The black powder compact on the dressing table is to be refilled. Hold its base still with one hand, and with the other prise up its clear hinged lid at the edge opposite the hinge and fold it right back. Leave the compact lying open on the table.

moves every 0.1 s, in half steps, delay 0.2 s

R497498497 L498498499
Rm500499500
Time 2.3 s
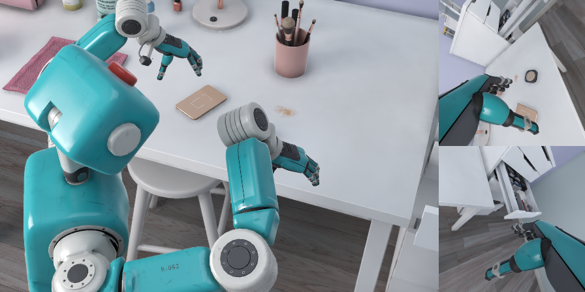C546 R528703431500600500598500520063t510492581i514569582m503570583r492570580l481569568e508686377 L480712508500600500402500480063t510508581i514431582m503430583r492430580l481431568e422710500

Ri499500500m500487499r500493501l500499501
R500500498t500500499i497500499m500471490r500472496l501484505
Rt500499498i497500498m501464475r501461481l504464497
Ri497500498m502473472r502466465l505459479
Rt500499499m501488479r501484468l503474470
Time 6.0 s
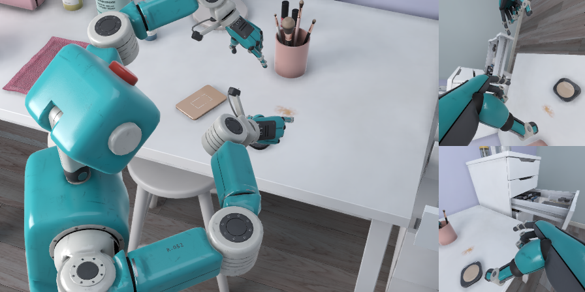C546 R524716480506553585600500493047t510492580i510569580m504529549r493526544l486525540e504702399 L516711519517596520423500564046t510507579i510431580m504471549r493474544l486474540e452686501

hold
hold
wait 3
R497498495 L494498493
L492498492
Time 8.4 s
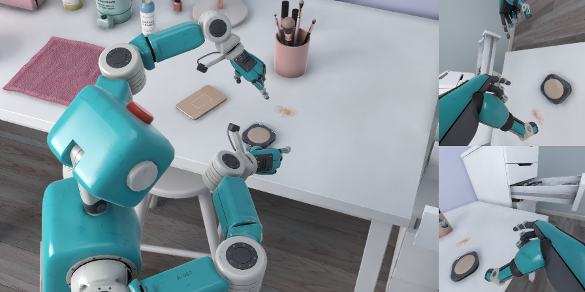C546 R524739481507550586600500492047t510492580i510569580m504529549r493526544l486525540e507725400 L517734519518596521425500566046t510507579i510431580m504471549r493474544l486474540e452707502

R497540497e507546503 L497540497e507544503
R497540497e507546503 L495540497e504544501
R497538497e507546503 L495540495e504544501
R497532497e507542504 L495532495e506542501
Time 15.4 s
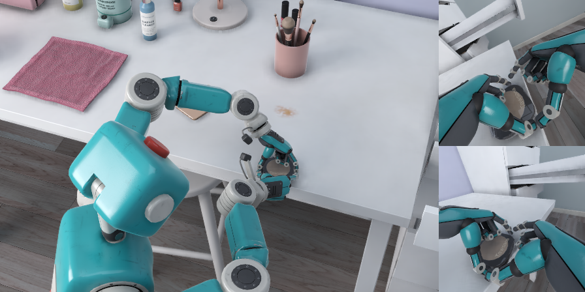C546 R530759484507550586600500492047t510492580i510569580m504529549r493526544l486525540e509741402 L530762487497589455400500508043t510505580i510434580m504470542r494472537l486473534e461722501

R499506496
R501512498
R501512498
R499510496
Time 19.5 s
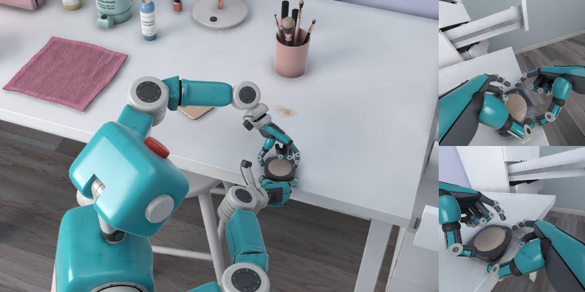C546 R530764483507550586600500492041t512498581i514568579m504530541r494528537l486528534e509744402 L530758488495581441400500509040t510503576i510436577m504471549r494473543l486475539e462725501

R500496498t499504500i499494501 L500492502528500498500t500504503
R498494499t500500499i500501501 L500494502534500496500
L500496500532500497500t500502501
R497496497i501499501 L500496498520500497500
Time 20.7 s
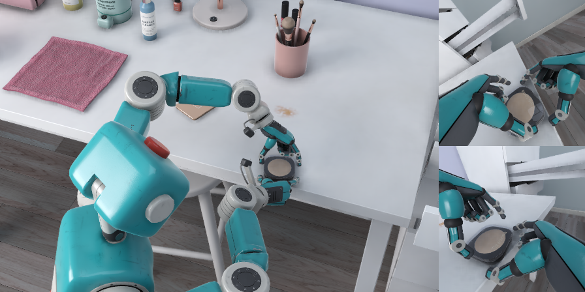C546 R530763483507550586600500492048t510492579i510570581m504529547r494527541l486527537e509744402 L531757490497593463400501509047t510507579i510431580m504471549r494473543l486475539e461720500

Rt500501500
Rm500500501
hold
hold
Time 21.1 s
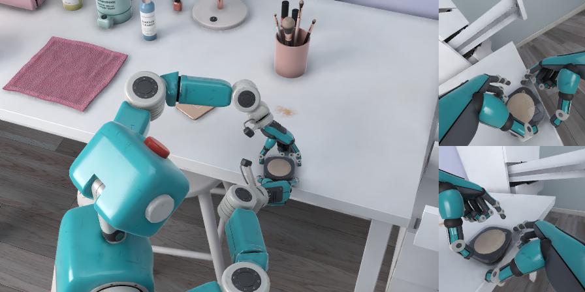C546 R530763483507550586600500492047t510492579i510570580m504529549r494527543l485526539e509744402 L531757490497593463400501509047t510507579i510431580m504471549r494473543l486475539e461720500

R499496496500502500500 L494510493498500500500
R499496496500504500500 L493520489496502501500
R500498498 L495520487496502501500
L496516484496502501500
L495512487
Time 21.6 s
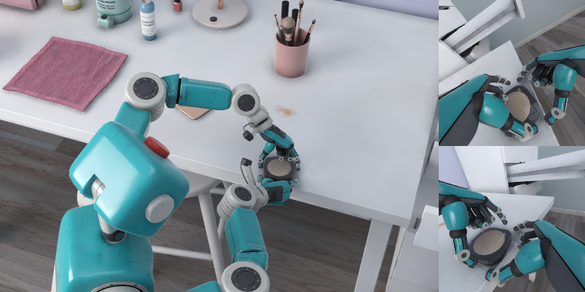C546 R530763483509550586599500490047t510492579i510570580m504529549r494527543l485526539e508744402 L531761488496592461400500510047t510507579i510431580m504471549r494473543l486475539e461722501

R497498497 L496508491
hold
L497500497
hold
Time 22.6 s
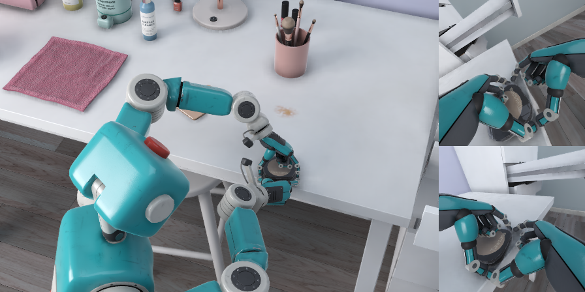C546 R530763483509550586599500490044t510494578i510567578m504529549r494527543l485526539e508744402 L531763487496591460401500510044t510505578i510432578m504471549r494473543l486475539e461722501

Rt502535497i503466495m500500498 Lt502466497i503535496m500500498
Rt502534496i503467494m500500498r500500498l500500498 Lt502466496i503534495m500500498r500500498l500500498
Rm500500498 Lm500500498
Ri503466494m500500498 Lm500500498r500500498
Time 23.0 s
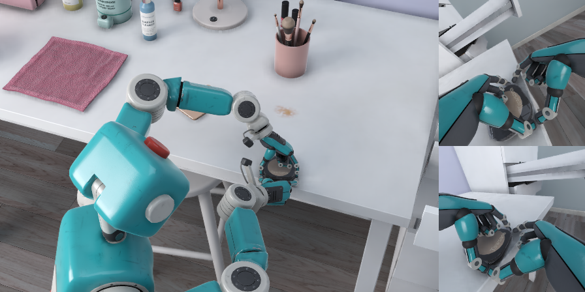C546 R530763483509550586599500490041t509496580i510566580m504529547r494527541l486526537e508744402 L531763487496591460401500510041t510504580i510434580m504471547r494473541l486475537e461722501

Rm500500498r500500498l500500498 Lm500500498l500500498
hold
Lm500500498r500500498
R498494499m500500498r499501499l500501499 L497500497
R498490499 L497502497
R497486497 L497504497
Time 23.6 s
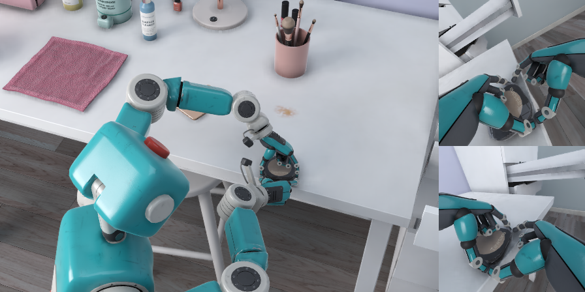C546 R530763483509550586599500490041t509497581i510566580m504529544r494527538l486526534e508743402 L530763487496591460401500510041t510503581i510434580m504471543r494473538l486475534e461722501

R497484497 L497506497
Rt507531495m500501499r500501499l500501500 L497506497i503536494m500499499r499499500l500499500
hold
R497492497
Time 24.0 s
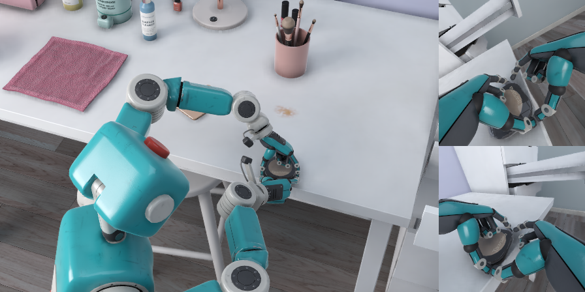C546 R530761483509550586599500490041t506498580i509567579m504529542r493528538l486527534e509742402 L531763487496591459401500510041t511503581i511433580m504471542r494473537l486474534e461723501

hold
hold
R498492499 L495508495508500500500
L495510495514498499500
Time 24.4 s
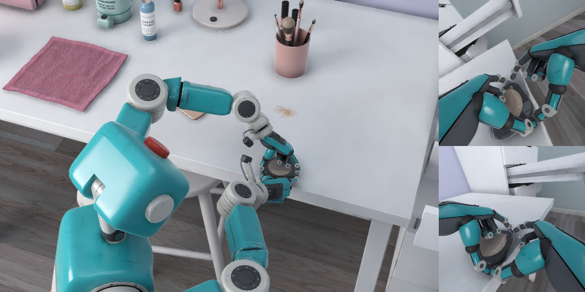C546 R530760483509550586600500490041t508498581i509567579m504530541r493529537l486528534e509742402 L531763487496591460401500510042t511503580i511434580m504470542r493472538l486474534e462723501

R500494498 L497510495510500500500
L497510495504500501500
hold
R498494499
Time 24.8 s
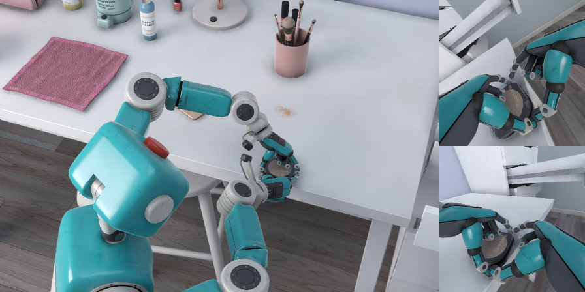C546 R530760483509550586599500490041t507497580i508567579m504530541r493529537l486528534e509742402 L531763487497594466400500510041t512503581i512434580m504470542r493472538l486474534e461721501

Rt507532496
R498492499 L495510495504500499500
R498492499 L495512495506500501500
R498492499 L495512495504500501500
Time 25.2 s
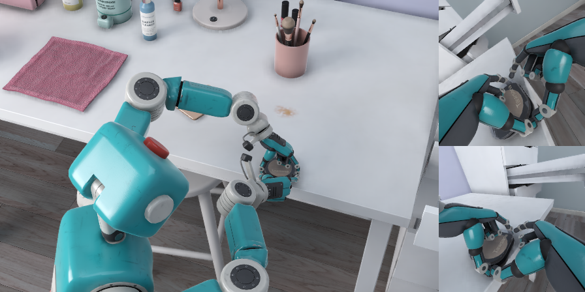C546 R530760484509550586599500490041t507497580i508567579m504530541r493529537l486528534e509742402 L531763487497594467400501510042t512504580i512434580m504470542r493472538l486474534e461721501

Lt501466494i501534495r500499499l500499499
hold
hold
R497502497 L497504495
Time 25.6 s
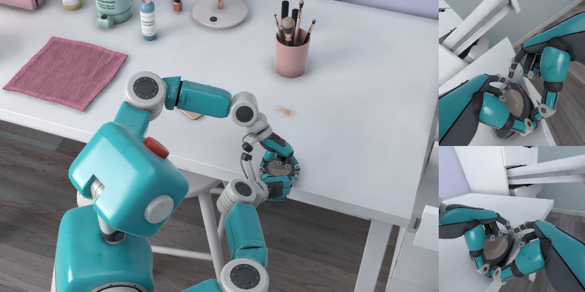C546 R530759484509550586599500490041t507497580i508567579m504530541r493529537l486528534e508742403 L531763487498595469400501510041t512503581i512433580m504470542r493472537l485473533e461720501

R497508495 L497498495t500473498i500527499
R497506495 L497496495t500491500i500509501
Rt504524498i502472498 Lt501500501i500499501
Rt499508500i499491501 Lt502499501
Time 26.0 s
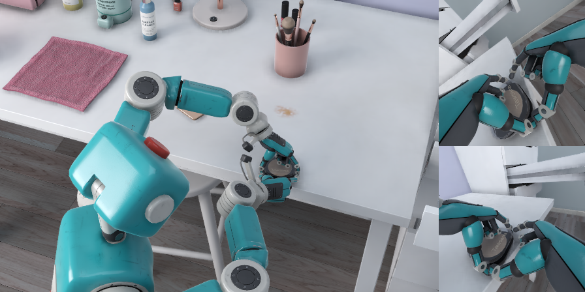C546 R530761483509550586600500490041t511497581i510566579m504530541r493529537l486528534e509742402 L531763487497595469400500510042t511504580i512433580m504470542r493471537l485473533e461720500

Rt498492499i498524501 Li501503501
L495502495
Ri500514499 Li501504502m500500501
Li501504502
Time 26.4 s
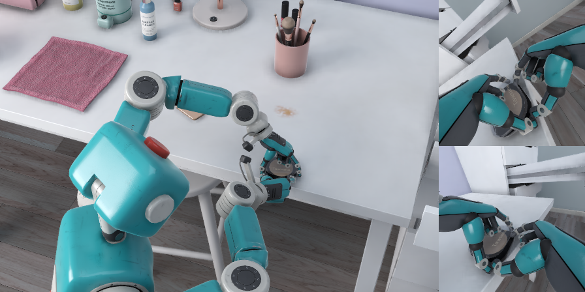C546 R530761483509550586600500490036t508500580i508563580m504530541r493529537l486528534e509742402 L531763487497595469400500509044t512504581i512430579m504470541r493471537l485473533e461720500

Lt500499500
Ri501503500 Lt498504498i498502500m500501507r500501504l500501504
R500498498 Lt497505498m500501508
Ri502504499 Li497502500m500500507
Lt499501500m500499504
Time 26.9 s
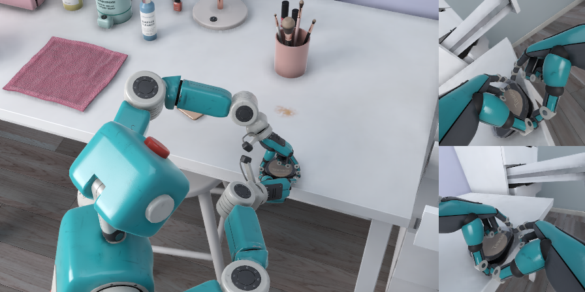C546 R530761483509550586599500490040t509498580i508566580m504530541r493529537l486528534e509742402 L531763487497595469400500509045t511506580i511429580m504472545r493472539l485473535e461720500

Li499503501m500499503r500500501l501500501
Li500504501r500500501
Li500504502r500500501
Lr500500501l500500501
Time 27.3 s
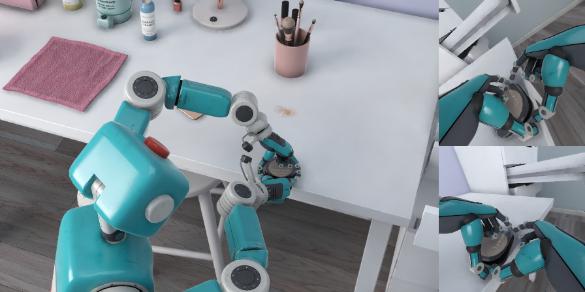C546 R530761483509550586599500490041t509498580i509568580m504530541r493529537l486528534e509742402 L530763487498595469400501510048t510508580i509429579m504471550r493472541l486474538e461720500

Ri502503500 Li501505502r500500501
Rt501495500i501502501m500499508r500498507l501498506 Lm499500501
Rt502494500i502502501 Lm499500500l500500501
Rt502495499m500499506 Li501503501
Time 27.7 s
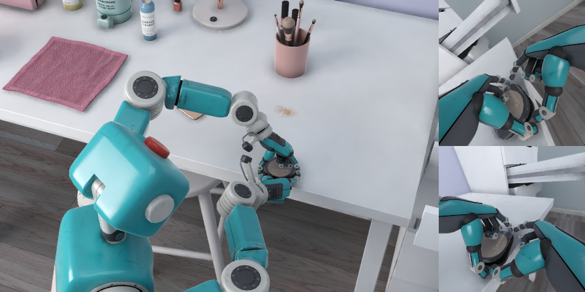C546 R530761483509550586599500490044t508496580i510570580m504529543r493528538l486527535e509742402 L530763487497595469400500510047t510508580i510431580m504471551r493472542l486474539e461720500

Ri500499500m500500502r500500501l500500501
Rt501500500 Lm501500498
Rt500501500 Li500500499
hold
Li499499500
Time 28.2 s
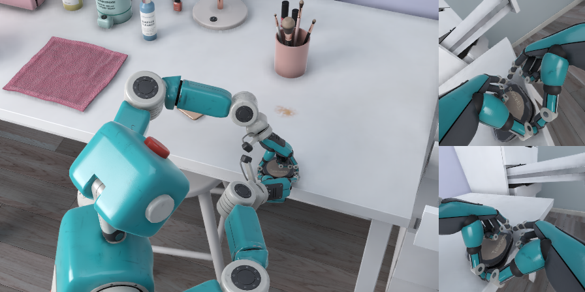C546 R530761483509550586599500490047t510492579i510569580m504529549r493527543l486526539e509742402 L530763487497595469400500510046t510508580i510433581m504471549r493472543l486474539e461720501

Li500499500
Li500498500
R497500497
R497504497 L496494501494500501500
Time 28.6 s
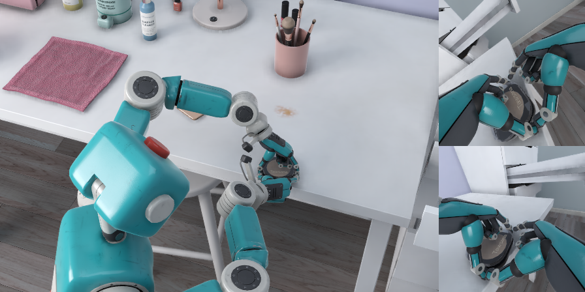C546 R530761483509550586599500490047t510492579i510569580m504529549r493527543l486526539e509742402 L530763487497595469400500510046t510508580i510432580m504471549r493472543l486474539e461720501

R497506495500498500500 L497490503486498501500
R497508497 L497488503482498502500
R498508499 L496490501482498502500
hold
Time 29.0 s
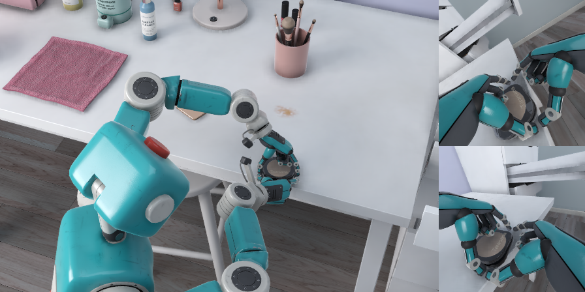C546 R530762483508550586600500491047t510492579i510569580m504529549r493527543l486526539e509743402 L530761487496592461400500509047t510508580i510431580m504471549r493472543l486474539e461722501

R498500499 L498496499496500499500
hold
Rt500501499i500498498 L497498497t500498499i500503498r500501501
Rt500505498i500496498 Lt500495497i500504497
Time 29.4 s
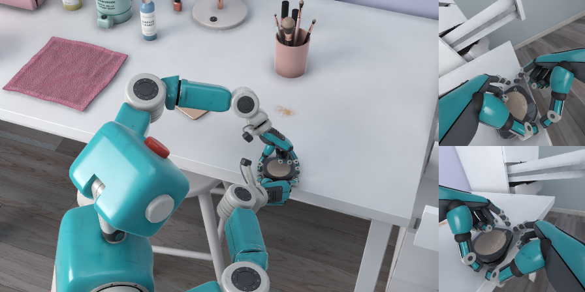C546 R530763483508550586600500491047t510492579i510569580m504529549r493527543l486526539e508744402 L530761488497590456400500509047t510508580i510431580m504471549r493472543l486474539e461723501

Rt500506501i500494501 Lt500494501i500505501r500501500
Rt500511503i500490503m500500498r500500498l500500499 Lt500490503i500510503m500500498r500500498l501500499
Rt500513503i501485503l500500498 Lt500487503i500514503l501500498
Rm500500498l501500498 Lm500500498r500500498
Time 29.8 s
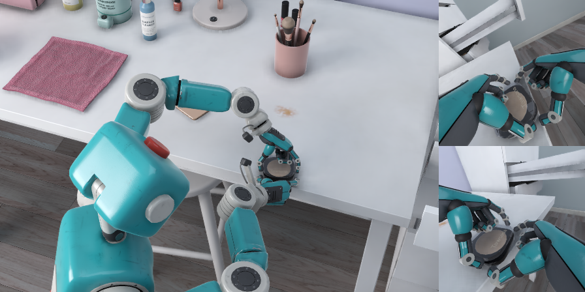C546 R530763483508550586600500491043t510495579i510567580m504529549r493527543l486526539e508744402 L530761487497590456400500509043t510505579i510433580m504471549r493473543l486474539e461723501

Rt500513501m500500498r500500498 Lt501486501i501513501m500500498r500500498l500500498
Rm500500498l501500498 Lt501487501m500500498
Ri500486501m500500498r500500498 Lm500500498r500500498l500500498
Rm500500498 Lm500500498
R500500498 L498494499496500501500
Rt501513501m500500498r500500498l500500499 L498488499490500500500m500500498r500500498l500500499
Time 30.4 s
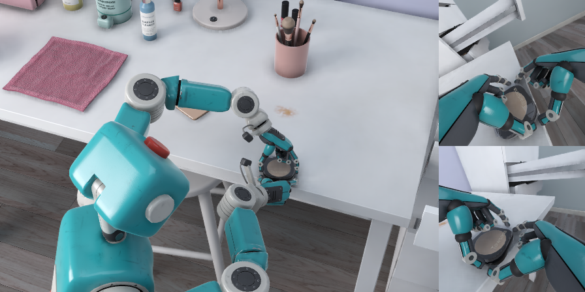C546 R530763483508550586600500491042t510495580i510567580m504529545r493527539l486526536e509744402 L530761487497590456400500509042t510505580i510434580m504471545r493473539l486474536e461723501

R497502497 L496486501486500501500
R497500497 L497484505486500501500
L497482507488500501500
Rt499513501m500501499r500501499l500501500 L498478509490500500500
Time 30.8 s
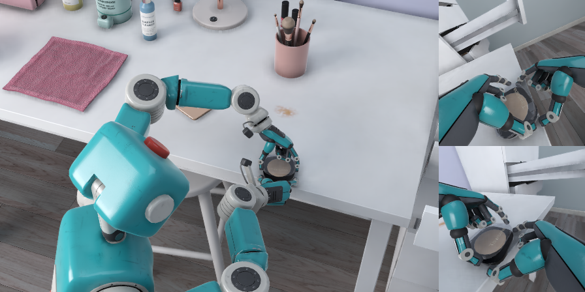C546 R530763483508550586600500491042t511495580i510566580m504529543r494527538l486526535e509744402 L530759488496586449400500509042t510505580i510434580m504471543r493474538l486474535e461723501

L499476513496500501500
L498474519502500500500
L500476525504500499500
L500482527506500501500
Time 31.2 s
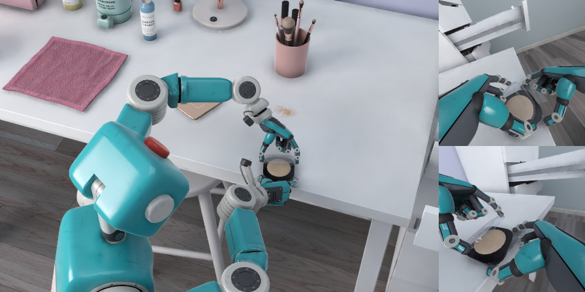C546 R530763483508550586600500491043t511495580i510566580m504530542r494527537l486526534e509744402 L531754491495583445400500509042t510505580i511434580m504471543r493474538l486474535e462723501

L500488527506500501500
L500492525506500501500
L500498525
L499500523504500499500
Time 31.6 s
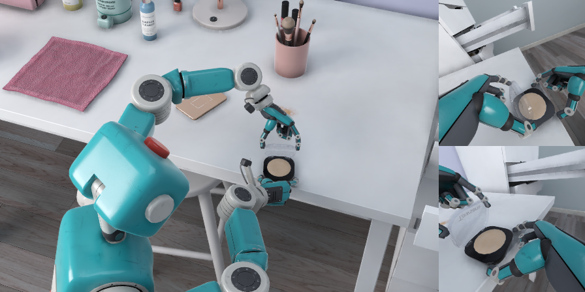C546 R530763483508550586600500491043t511495580i510566580m504530542r494527537l486527534e508744402 L531751497496585448400500508042t510505580i511434580m504471543r493474538l486474535e465722500

L499504521506500499500
L498506517506500499500t500490501i499511501m500499499r500499500l500499499
L497506515508500500500t500496501i500504501m500500499l500500499
L497504513512500499500t500505500i500495500m500500501r500500501l500500501
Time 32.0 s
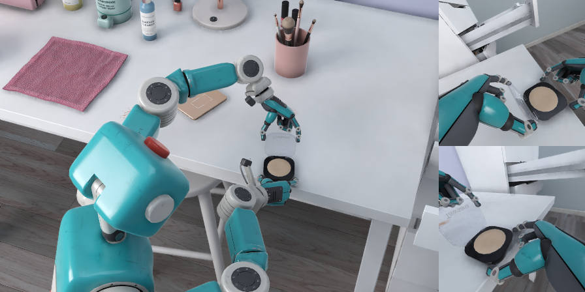C546 R530763483508550586600500491043t511495580i510566580m504530542r494527537l486527534e508744402 L532752503496587451400500509042t510505580i511434580m504471543r493474538l486474535e468723499

L497500515518500498500t500509499i500490499m500501504r500500502l501501502
L498494519522500499500t500507499i500493499m500501505l501501503
L498486519526500498500t500504499m500500504r500499503l500500502
Rt499511501i500490501r500501500 L498476517528500498500m500500503r500500503l500500502
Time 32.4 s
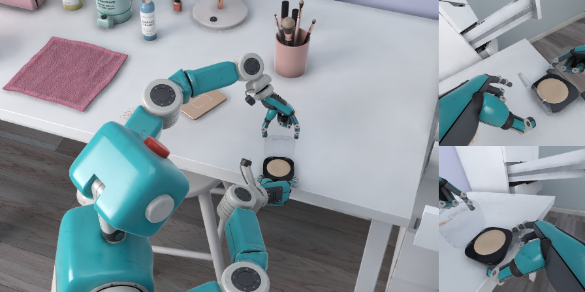C546 R530763483508550586600500491043t511495580i510566580m504530542r494527537l486527534e509744402 L532753507497592460400500509042t510505580i510433581m504472544r494473539l486474536e470723498

Rt499504501i500496501 L497460503528500498500r500501503
Rt500499500i500501500r500499500 L495448487528500498500
Rr500499500 L493452469526500498500r500500501l500500501
L493466459524498497500r500500501
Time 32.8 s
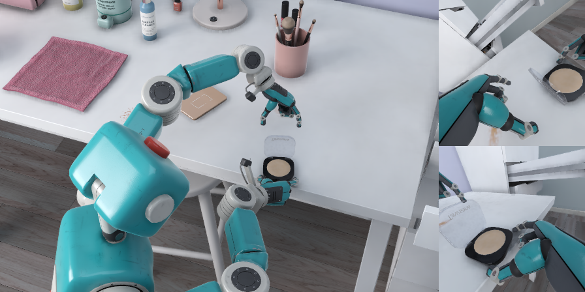C546 R530763483508550586600500491044t511494580i511567580m504530542r494528537l486527534e509744402 L532747511498598479400500509046t510507580i510431580m504472548r494473542l486474538e468717497

L495482468516500496500i500499500m500499501l500500501
Ri500499501
Rt500501501
Ri500498501
